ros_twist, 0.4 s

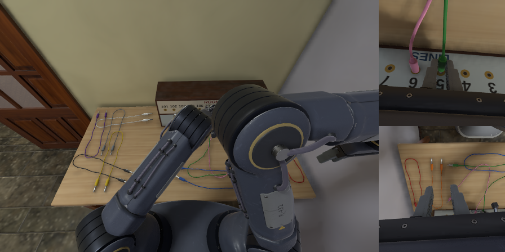R 237 -390 383, 10 2 -99, -10 99 0, 29. L 616 -107 71, 48 2 -87, -3 100 1, 13. Base. Head 0 52. Camera 46 -2 773, 61 0 -79, 0 -100 0

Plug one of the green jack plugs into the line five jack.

right_twist: {linear: {x: 0.001, y: 0.000, z: 0.000}, angular: {x: 0.00, y: 0.00, z: 0.00}}
right_gripper: {position: 0.029}
left_twist: {linear: {x: 0.031, y: 0.000, z: 0.002}, angular: {x: -0.01, y: -0.01, z: 0.00}}
left_gripper: {position: 0.000}
cmd_vel: {linear: {x: -0.001, y: 0.000}, angular: {z: -0.001}}
head: {pan: 0.00, tilt: 0.00}
